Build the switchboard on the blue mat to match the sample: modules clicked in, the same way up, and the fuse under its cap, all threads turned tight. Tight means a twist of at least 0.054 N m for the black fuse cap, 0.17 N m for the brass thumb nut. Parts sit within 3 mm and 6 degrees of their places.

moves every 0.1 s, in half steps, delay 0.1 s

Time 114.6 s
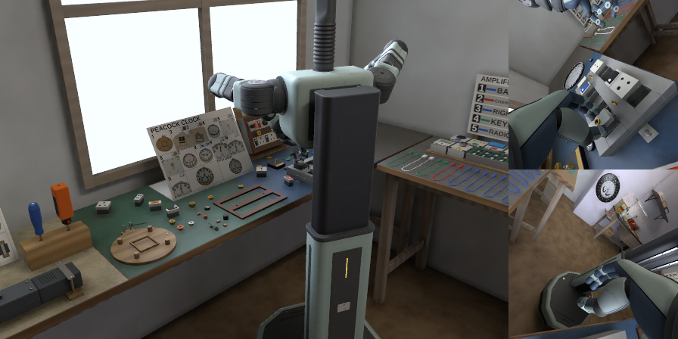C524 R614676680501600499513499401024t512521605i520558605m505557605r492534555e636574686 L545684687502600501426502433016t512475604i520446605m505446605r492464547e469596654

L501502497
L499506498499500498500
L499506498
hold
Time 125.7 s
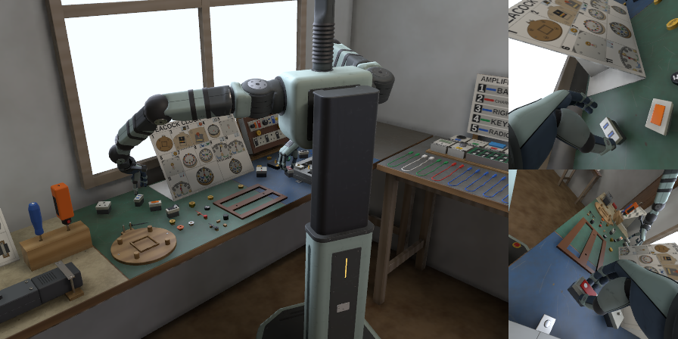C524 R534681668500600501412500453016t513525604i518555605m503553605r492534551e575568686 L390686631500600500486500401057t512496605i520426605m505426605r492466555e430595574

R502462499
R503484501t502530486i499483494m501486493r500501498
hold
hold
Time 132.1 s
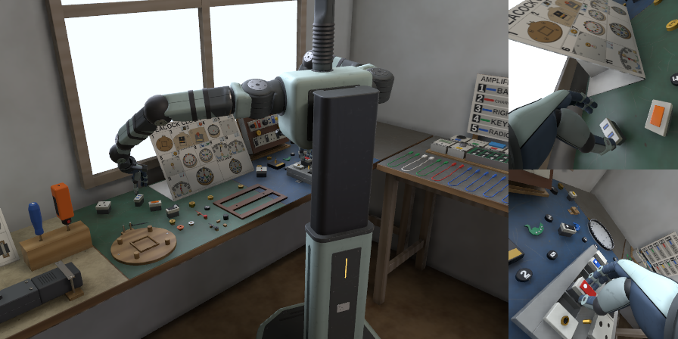C524 R555686694501600502573498568016t512525604i520554605m504554605r492536547e559582680 L390686631500600500486500401057t512496605i520426605m505426605r492466555e430595573

hold
R503500498499500498500
hold
hold
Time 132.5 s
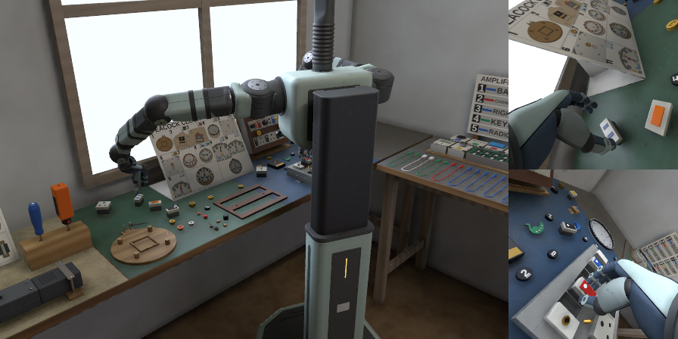C524 R555687694502600501573497568016t512525604i520554605m504554605r492536547e559582679 L390686631500600500486500401057t512496605i520426605m505426605r492466555e430595573

R502502499
R502508499
R502516499
R502520499502500499500
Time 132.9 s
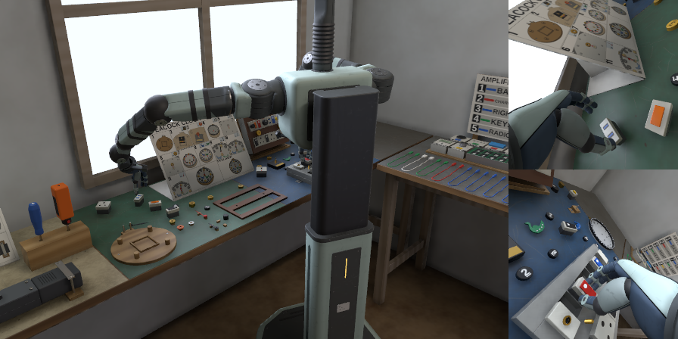C524 R555688694502600502573497568016t512525604i520554605m504554605r492536547e558583679 L390686631500600500486500401057t512496605i520426605m505426605r492466555e430595573

R502524499
R502522499
R503522498t503529487i498485494
R503520498
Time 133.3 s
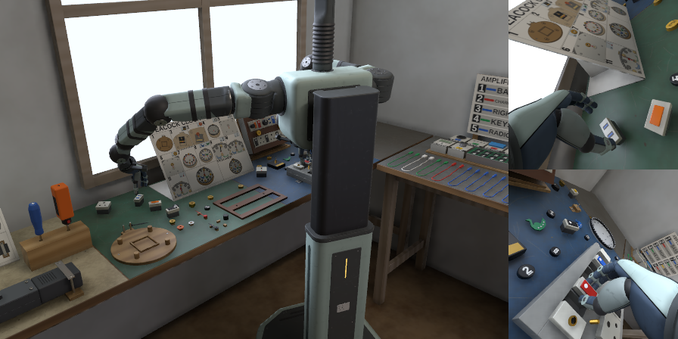C524 R555691694503600503573496568016t512525604i520554605m504554605r492536547e557587679 L390686630500600500486500401057t512496605i520426605m505426605r492466555e430595574

R502514499
Rt505532485i498484494m500485493
Rt505533484
hold
Rt503526490i498488496m501488495
R503510498t501509498i499496499m501496499 L506498501
R503504498t500499500i500501500m499500500
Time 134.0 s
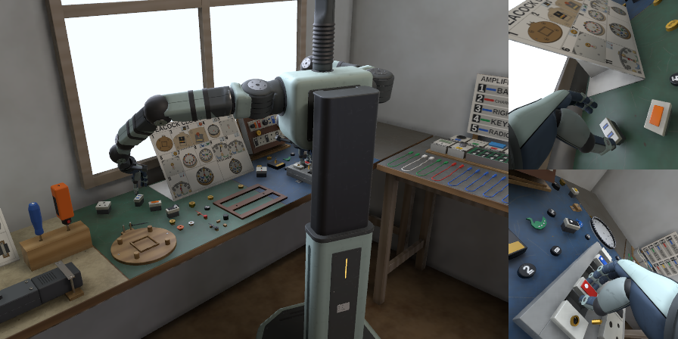C524 R555691694503600503573496568016t512525604i520554605m504553605r492536547e557587679 L391686630500600500486500401057t512496605i520426605m505426605r492466555e430595574

R502500499m499500500 L508498502
R502498499i500501500m499501500
R502496496t500500499m500501500 L506496498
R502494496t500498500i500503500m500503500
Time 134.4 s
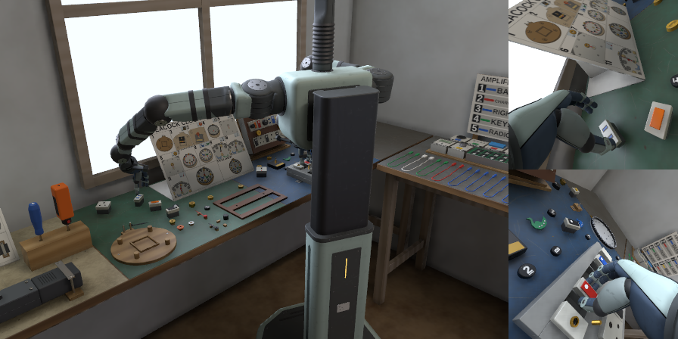C524 R555691695503600502573497568021t512522604i520555605m503555605r492536547e557586679 L391687631500600499486499401057t512496605i520426605m505426605r492466555e430595573

R503486498t501494500i500506500m501506500r500499502
R502472499t501495500i500506500r500498505
R503450501t501497500i500503500m502503500r500498507
R504434499i500500501r500499505
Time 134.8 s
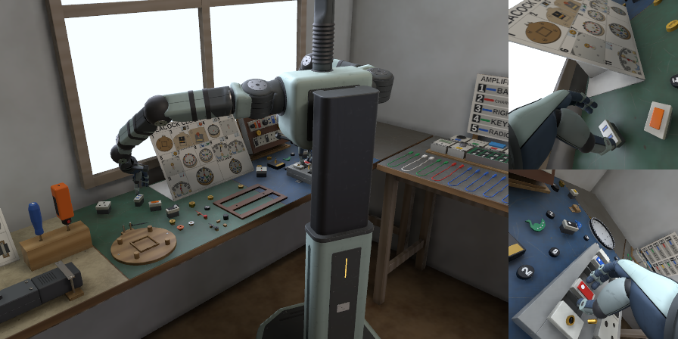C524 R555685694503600502573496568031t512517604i520562605m504561605r492534551e558581679 L391687631500600500486500401057t512496605i520426605m505426605r492466555e430595573

R503440498t500501500i500499500r500500504
R502456499
R502476499
hold
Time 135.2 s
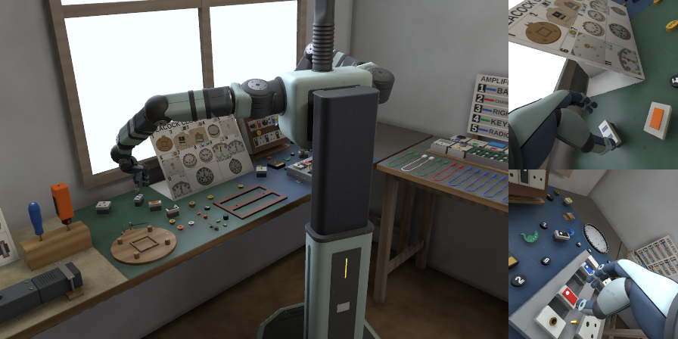C524 R555675694503600502573497568030t513518604i520560605m505561605r492534555e561572679 L391686631500600500486500401057t512496605i520426605m505426605r492466555e430595573

hold
R504500499
hold
L499500496
L494504495
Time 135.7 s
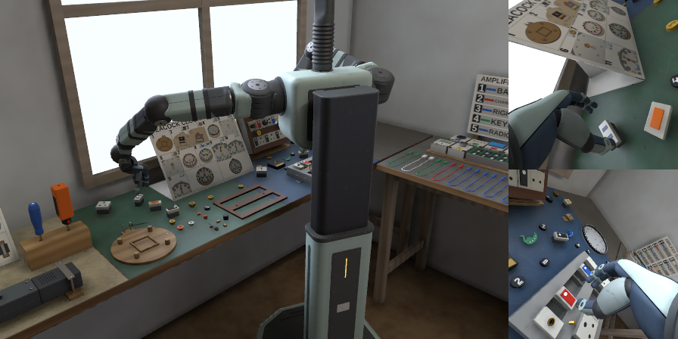C524 R555675694503600502573497568030t513518604i520561605m505561605r492534555e561572679 L391687631500600500486500401057t512496605i520426605m505426605r492466555e430595574

L488510494501500502500
L488516494
L494520495
L499524496500502500500
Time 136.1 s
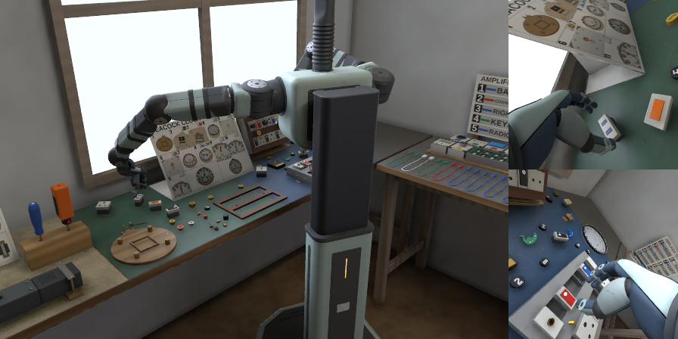C524 R555675694503600502573496568030t513518604i520561605m505561605r492534555e561572679 L388690630500600500486500401057t512496605i520426605m505426605r492466555e430597579

L503520498
L506514498
L504506499
hold
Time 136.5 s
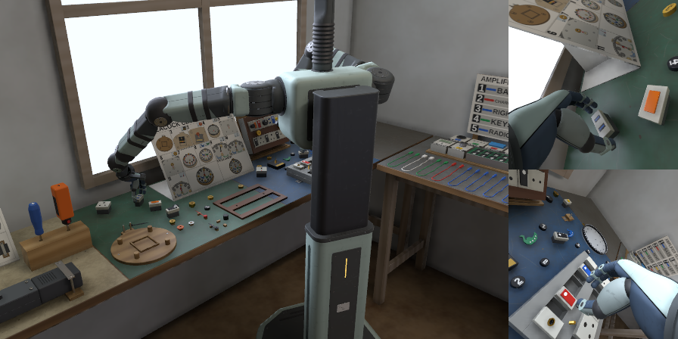C524 R555675694503600502573497568030t513518604i520561605m505561605r492534555e561572679 L388695630500600500485500401057t512496605i520426605m505426605r492466555e430599582

hold
Lt500498500i500501500m500502500
Lt500495500i500505500m500505500
Lt500492500i500508500m500508500
Lt500490500i500510500m501505500
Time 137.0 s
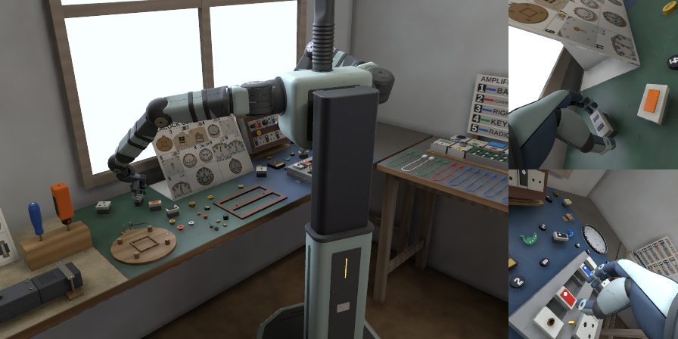C524 R555675694503600502573496568030t513518604i520561605m505561605r492534555e561572679 L388695630500600500485500401051t512493605i520429605m505429605r492466555e430599582

Lt500496500i500505500m501505500
Lt500501500i500501500m500502500
Lt501488498i499506499m500506498r500500499
Lt503473494i498513498m499511497r500500497
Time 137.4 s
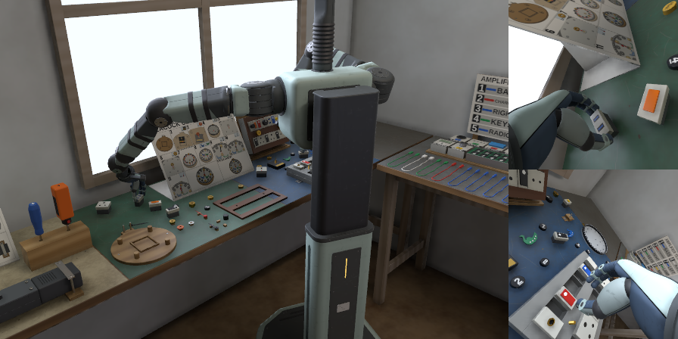C524 R555675694503600502573496568030t513518604i520561605m505561605r492534555e561572679 L388695630500600500485500401043t512490605i520434606m505434605r492466555e430599582

L503492498t504464489i498517496m499516495
L503482498t503466489
L502466499t503465488i499520495m500518494r500500498
L502444499t503466489m500518495r500500498
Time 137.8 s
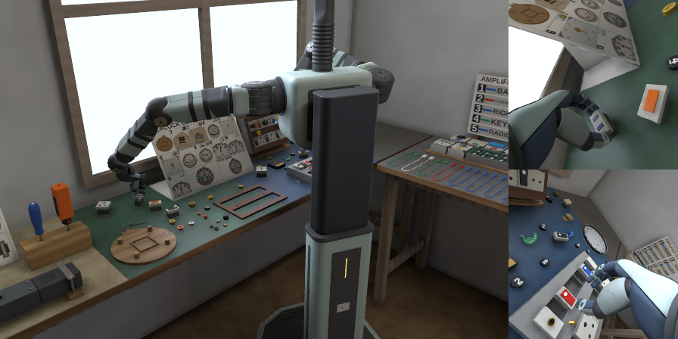C524 R555675694503600502573496568030t513518604i520561605m505561605r492534555e561572679 L388693630500600500485500401039t513486604i520435605m505435605r492466552e430597580

L503428498t502469490i499518496m500516495r500500498
L506428498t502474493i498515497m499513497r500500498
L506438498t502479495i498511498m500510497r500500498
L504456499t501484497i499509499m500508499r500500498
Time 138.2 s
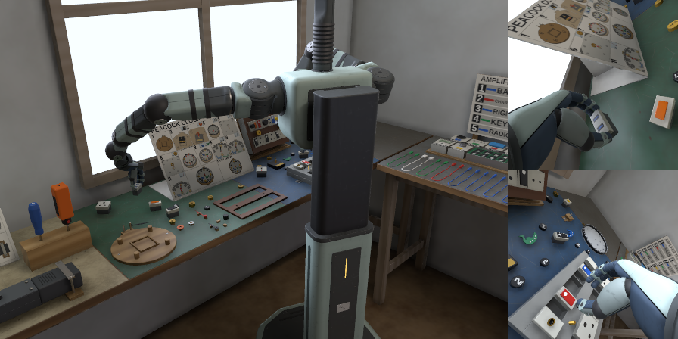C524 R555675694503600502573496568030t513518604i520561605m505561605r492534555e561572679 L388680630500600500485500401039t512487604i520435605m505435605r492466550e431595571

L503478498t501486498i499508499m500507499r500499498
L503492498t501487498
Lt501484498i499509499
Lt502478495i499511498m500510497r500499499
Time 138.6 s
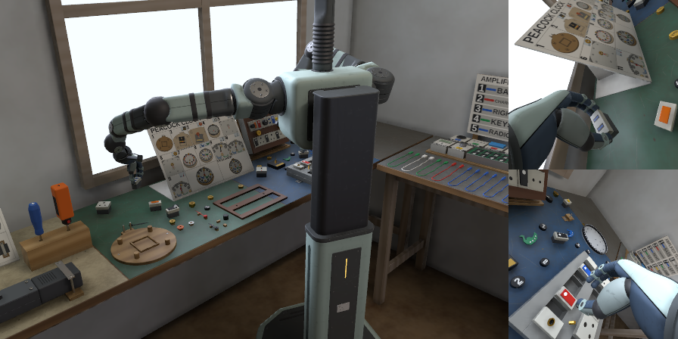C524 R555675694503600502573496568030t513518604i520561605m505561605r492534555e561572679 L388676630500600500484500401040t512488604i520435605m505435605r492465548e431595570

R502498503501492502500t500495500i500505500m500504500 Lt503471492i499514497m499513496
R502498511500480500500t500492500i500508500m500508500 Lt503471492i499515497m499514496
R503500522500460500500t500489500i500510500m500510500 Lt503471492i499516497r500499500
R505500535498436501500t500490500i500510500m500510500 Lt503472493i499515497
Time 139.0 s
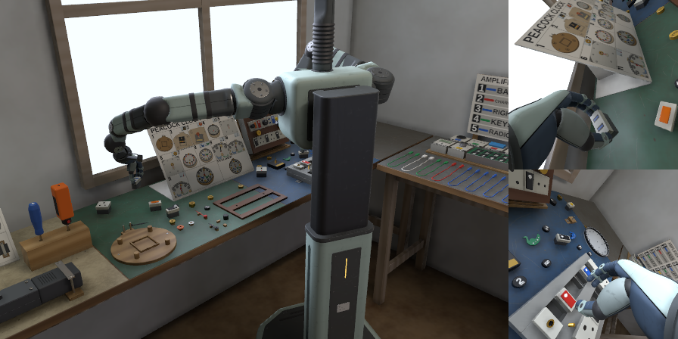C524 R555675696503600502566496575041t512513604i520566605m505566605r492534555e562571679 L388676630500600500484500401039t512487604i520435605m505435605r492464547e431595570

R506500547497418499500 Lt502474493i498514497m500513496
R508498553497408499500 Lt502477495i498512498m500511497
R508498553498410501500 Lt502480496i499511498m500510498
R506498547498420501500 Lt502482497i499510499m500509498
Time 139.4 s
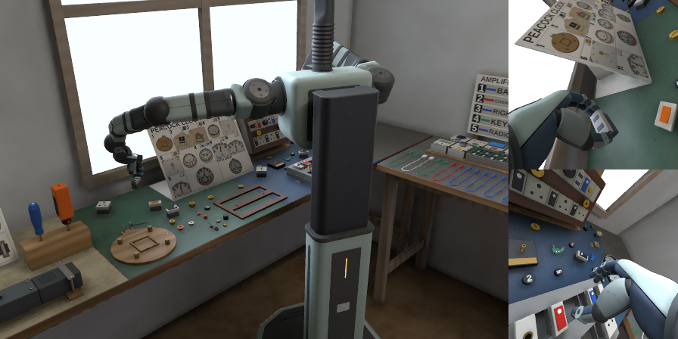C524 R556675708502600501503499600057t512505604i520574605m505574605r492534555e575565684 L388676630500600500484500401039t512487604i520435605m505435605r492464547e431595570

R505498543498426501500 Lt501483497m500508498
R504498541498428501500 Lt501484497i499509498
R505496543501428502500 Lt501483497
R503498544499426503500 Lt501480496i499511498m499510498
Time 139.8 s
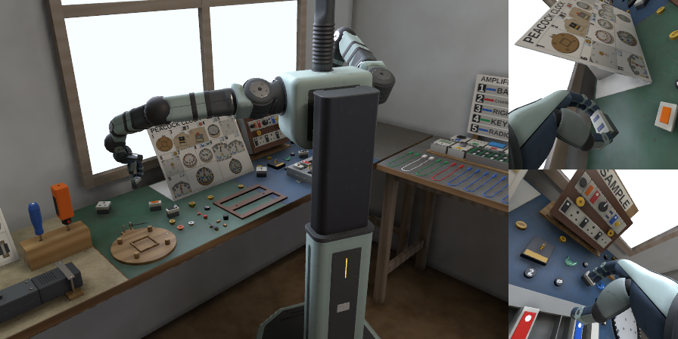C524 R556676716502600501458500591057t512505604i520575605m505575605r492534555e594562689 L388676630500600500485500401040t512488604i520435605m506435605r492464547e431595570

R504500551498416501500 Lt502474494i499513498m499512497
R504506555498406501500 Lt503471492i499515497m499514496
R505520557497402502500 Lm500514496
R506530554497404502500 Lt502472493m500513496
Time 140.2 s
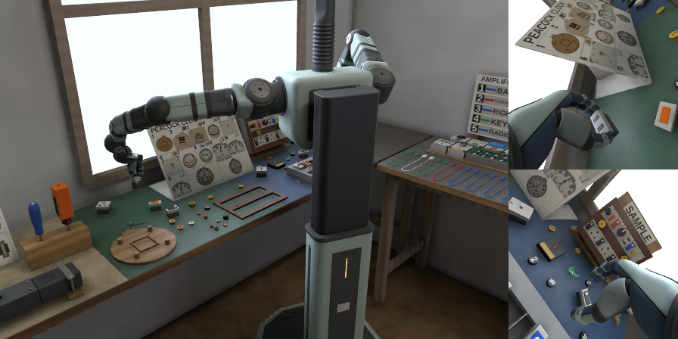C524 R557677727501600501413501549057t512505604i520575605m505575605r492534555e603570692 L388676630500600500485500401039t512487604i520436605m505435605r492464547e431595570

R505536550499412503500e499606523 Lt502473493i499514497
R505538543501422502500e503618518 Lt502477495i499512498m500511497
R507532532501440502500e502608506 Lt502479496i499511498m500510497
R506520523500460500500e494588499 Lt502481497i499510499m500509498
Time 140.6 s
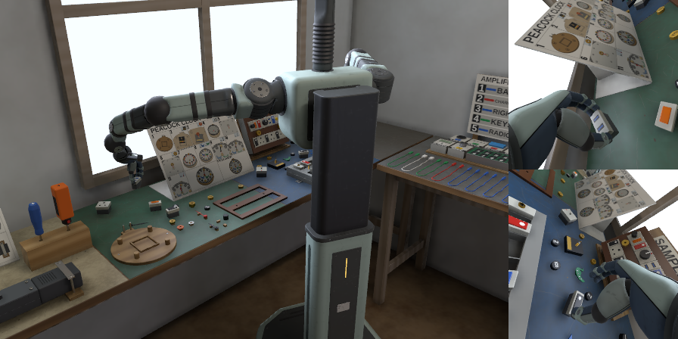C524 R557685737500600500401500488057t512505604i520575605m505575605r492534555e603592696 L388676630500600500484500401039t512487604i521436605m506435605r492464547e431596570

R505508511500478500500 Lt502482497i499509499m499508498
Lt502483497
R502498499
Lt501480496i499510498m500509498
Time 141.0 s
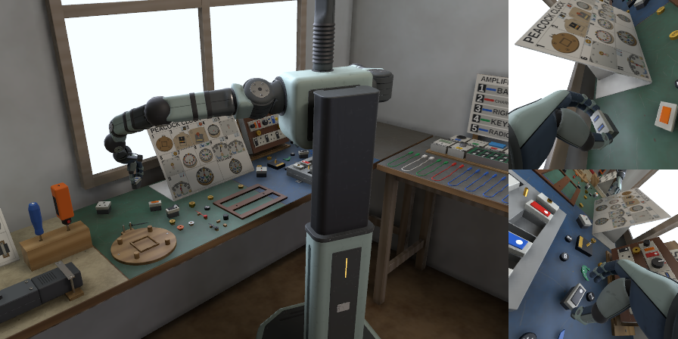C524 R558687739500600500403500474057t512505604i520575605m505575605r492534555e602598696 L388676630500600500485500401040t512488605i521436606m505435605r492464547e431595570

Lt501477495i498511498m500510497
R502504499 Lt502476495i498512498m500511497
R501510502
R499518503
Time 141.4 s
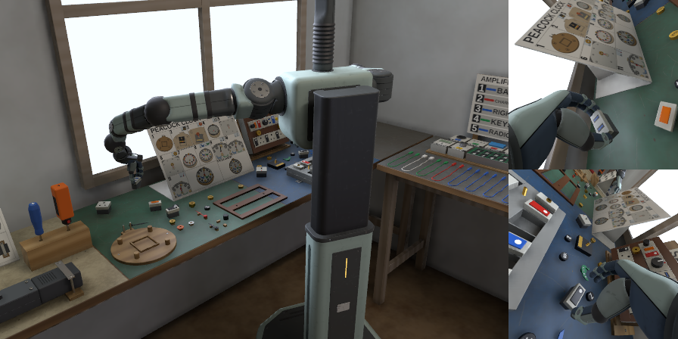C524 R558688740500600500403500475057t512505604i520575605m505575605r492534555e602600695 L388676630500600500485500401039t512488604i520436606m506435605r492464547e431595570

R498522504
R500526500
R502526499
R502524499
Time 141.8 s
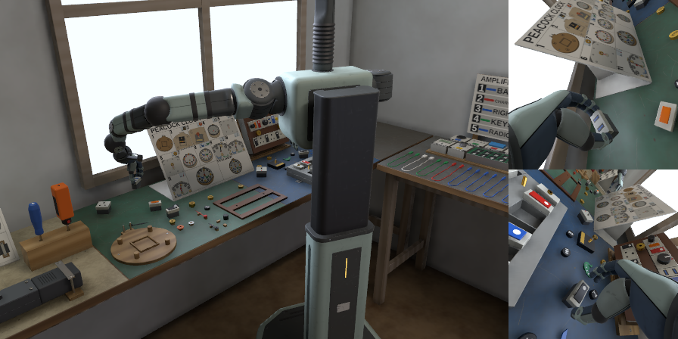C524 R557692741500600500403500475057t512505604i520575605m505575605r492534555e601607694 L388676630500600500485500401039t512488604i520436606m506435605r492464547e431595570

R503518498
R502508496501500502500
R502502496
hold
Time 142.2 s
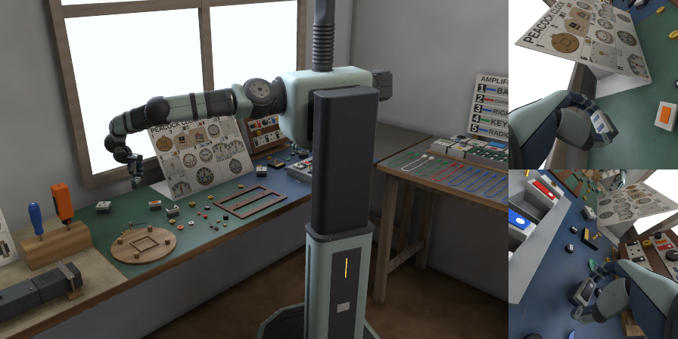C524 R557696740500600500403500474057t512505604i520575605m505575605r492534555e600611693 L388676630500600500485500401039t512488604i520436606m506435605r492464547e431595570

Rt500503500i500498500m500499500
Rt500506500i500495500m500495500
Rt500507500i500491500m500492500
Rt500506500i500494500m500490500
Rt500505500i500495500m500495500
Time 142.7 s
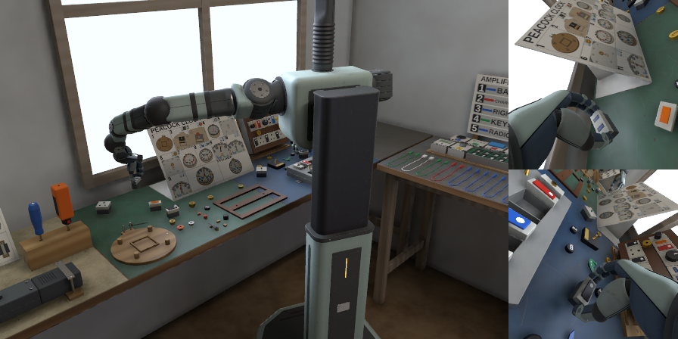C524 R557696741500600500403500475045t513510604i520568605m505569605r492534555e600611693 L388676630500600500485500401039t512488604i520436606m506435605r492464547e431595570

Rt500499500i500498500
Rt501511499i500495500m500496499r500500499
Rt502525495i499489498m500490497r500500498
Rt503536489i499484497m500484495
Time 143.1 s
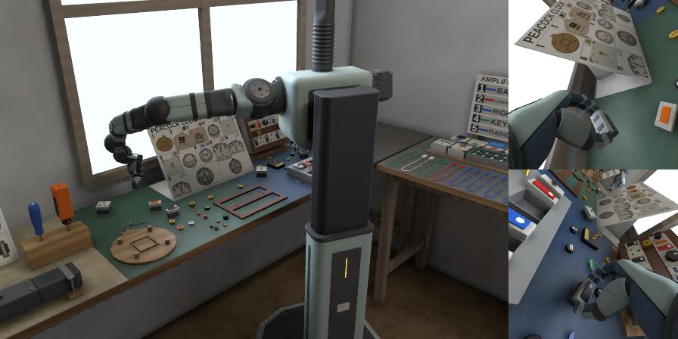C524 R557696741500600500403500475040t513513604i520566605m505566605r492534554e600611693 L388676630500600500485500401039t512488604i520436606m506435605r492464547e431595570

R503486498i499483496r500500498
R502470499t503535489i498481496m499482495r500500498
R502440499t503533489r500500498
R502416496t503531491i498483497m499484496r500500498
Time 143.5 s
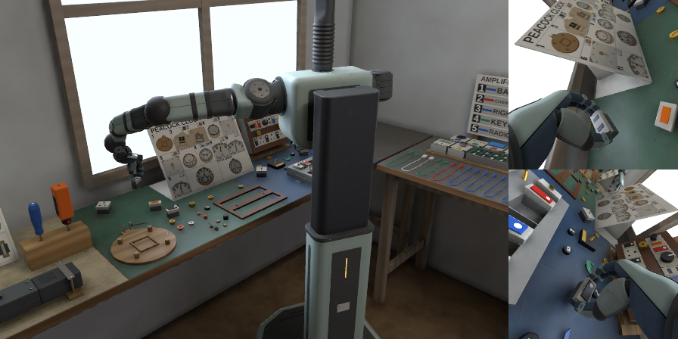C524 R557690741500600500403500475039t512513604i520565605m505565605r492534552e601603695 L388676630500600500485500401039t512488604i520436606m506435605r492464547e431595570

R502418496t502527493i499486497m500487496r500500498
R502438496t502521495i499489498m500489497r500500498
R502466496t501517497i500492499m500492498r500500498
R503486498t501514498i500493499m499493498r500501498
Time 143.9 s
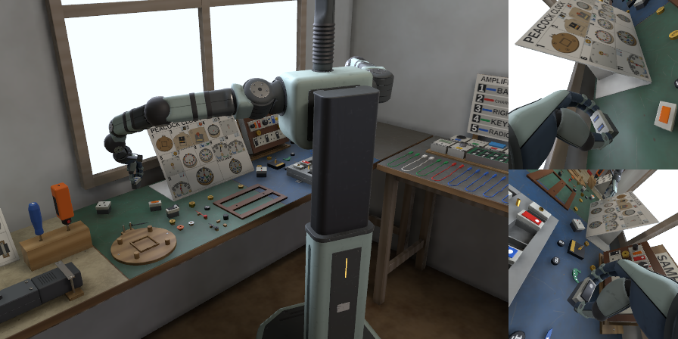C524 R557677741500600500403500475040t513513604i520565605m506565605r492534549e603590696 L388676630500600500485500401039t512488604i520436606m506435605r492464547e431595570

Rt501513498i500494499
Rt501516497i499493499r500501499
Rt502522495i499490498m500490497r500501499
Rt503530492i498485497m500486496
Rt503534489i498483496m500484495r500501499
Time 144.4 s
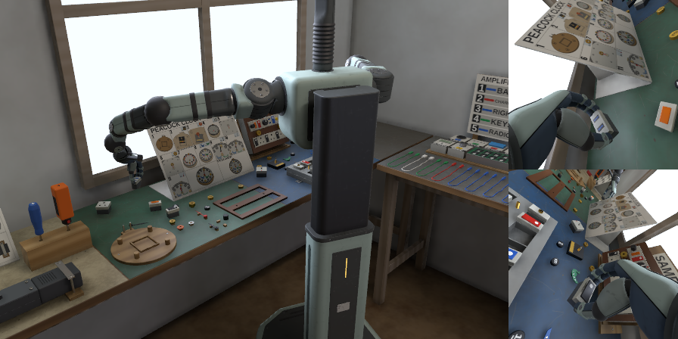C524 R557676741500600500403500475039t513513604i520565605m505565605r492536547e603590696 L388676630500600500484500401039t512488604i520436606m506435605r492464547e431595570

R501498497
Rt503532491i499484497
Rt503529492i499485497m499486496
Rt502526494i499487498m499487497
Rt502521495i499490498m499490497
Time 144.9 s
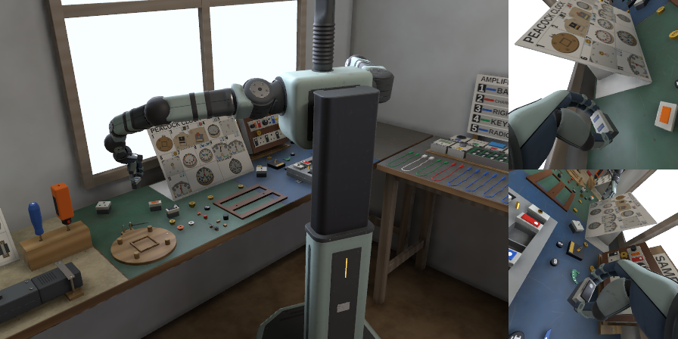C524 R557676741500600500403500475039t513513604i520565605m505565605r492536547e603590696 L388676630500600500485500401039t512488604i520436606m506435605r492464547e431595570

Rt501516497i499492499m500492498
Rt501514498i500493499m500493499
Rt501516498i500492499
Rt502521496i499490499m500490498
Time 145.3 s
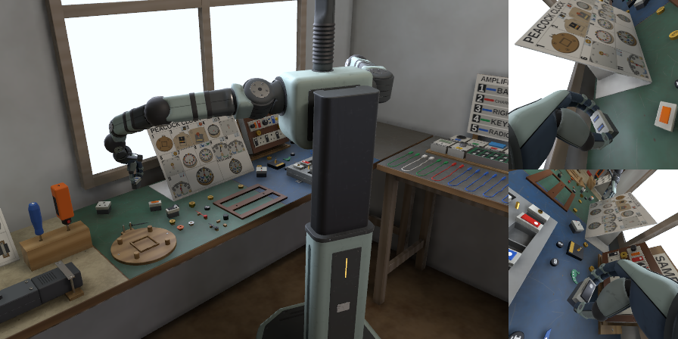C524 R557676741500600500403500475040t513512605i520565605m505565605r492536547e603590696 L388676630500600500485500401039t512488604i520436606m506435605r492464547e431595570

Rt502526494i499487498m500488497
Rm499487496
hold
Rt502525494i499488498m499488497 L506496498
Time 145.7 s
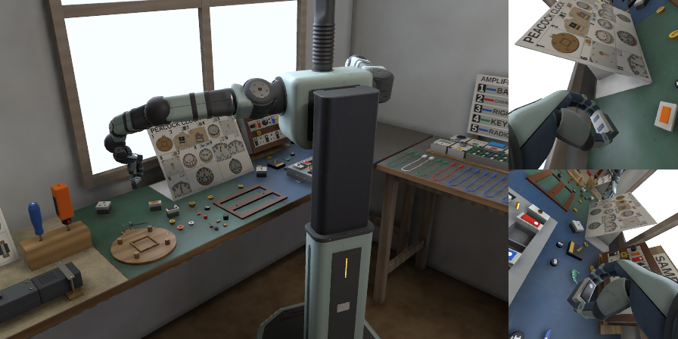C524 R557676741500600500403500475040t513513605i520565606m505565605r492536547e603590696 L388676630500600500485500401039t512488604i520436606m506435605r492464547e431595570

hold
hold
Rt502523495m500489497 L503498498
hold
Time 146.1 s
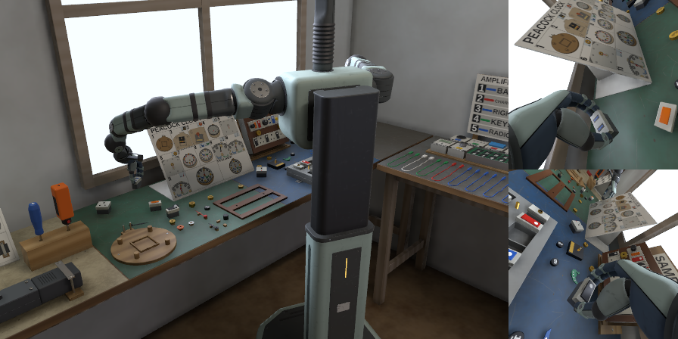C524 R557676740500600500403500475040t513513605i520565606m505565605r492536547e603590696 L388676630500600500484500401039t512488604i520436606m506435605r492464547e431596570

Rt502522495i499489498m500490497
Rt501521495i499490498
hold
hold
Rt502523495i499489498
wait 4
L505496497
hold
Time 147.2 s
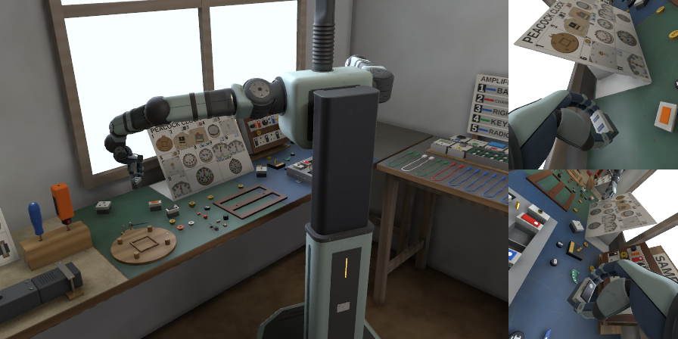C524 R557676741500600500403500475040t513513604i520565605m505565605r492536547e603590696 L388676630500600500484500401039t512488604i520436606m506435605r492464547e431596570

hold
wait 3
Lt501476495i500512498m499511497
hold
L505498497e499492503
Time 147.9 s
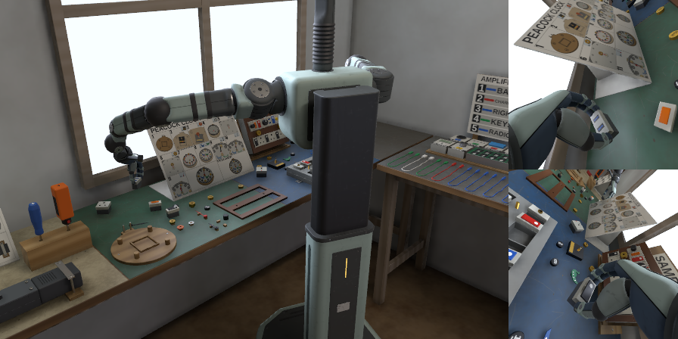C524 R557676741500600500403500475040t513513604i520565605m505565605r492536547e603590696 L388676630500600500484500401039t512488604i521436606m505435605r492464547e431596570

L517496486502512499500t502477495i499511498e501500497
L535494473502528499500e503504491
L559492452500552500500t502479496m499510497e504504488
L582490436500576500500e502496492
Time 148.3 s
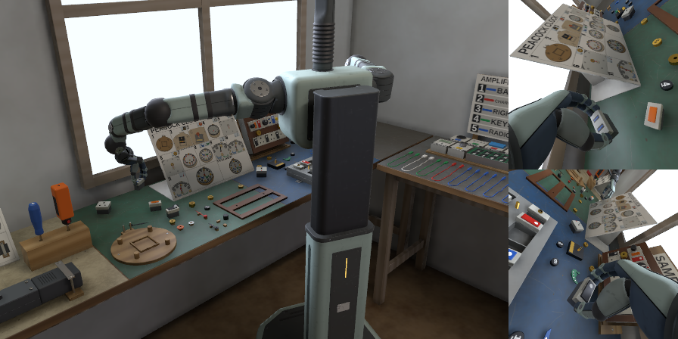C524 R557676741500600500403500475040t513513604i520565605m505565605r492536547e603589696 L395676625500600500465500406039t511488604i521436606m505435605r492464547e432596568

Re498508501 L594492425500588500500e499384520
L595496427499588498500e499358537
L596494429498592501500
L603482431498604501500
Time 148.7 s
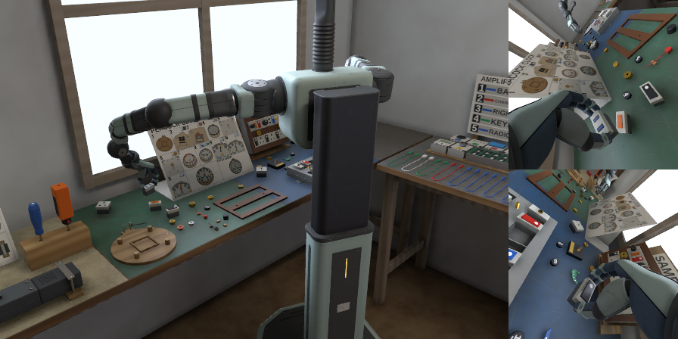C524 R557676741500600500403500475040t513513604i520565605m505565605r492536547e603590696 L403679615501600502444502417039t511488604i521436606m504435605r492464547e433595563

L603468448497608502500t503478495
hold
hold
Lt502476495m500511497
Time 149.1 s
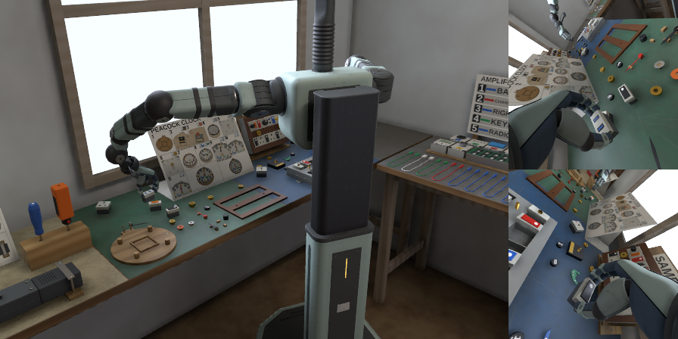C524 R557676740500600500403500475040t513513604i520565605m505565605r492536547e602590696 L405677604497600503435500424039t512488604i521436606m504435605r492464547e435586560

hold
hold
Lt502478496m500510498
hold
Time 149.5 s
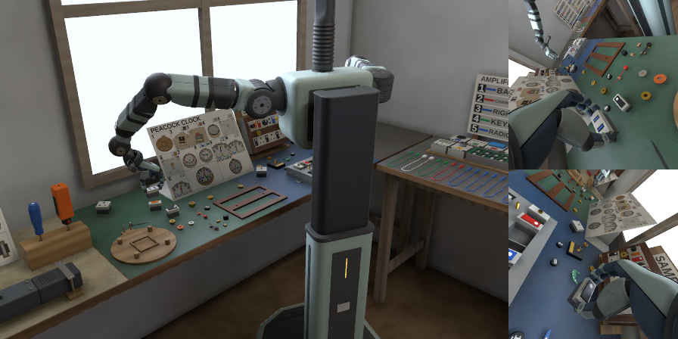C524 R557676740500600500403500475040t513513604i520565605m505565605r492536547e602590696 L412674607498600501416498446039t512488604i521436606m505435605r492464547e433576570

hold
Lt501479496i499510498m500509497
Lt501480496
hold
